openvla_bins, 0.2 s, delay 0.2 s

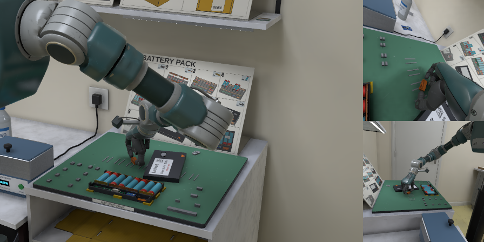R -142 124 1569, -5 94 34, -43 -33 84, 24, tips 17 20 107, 16 74 108, 6 44 74, -10 40 66, -21 39 59. Base. Camera 677, 4 -94 -34

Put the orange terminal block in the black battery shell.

128 128 128 128 128 128 41 128 128 128 129 126 128 128 128 128 128 128 128 128 128 128 128 128 128
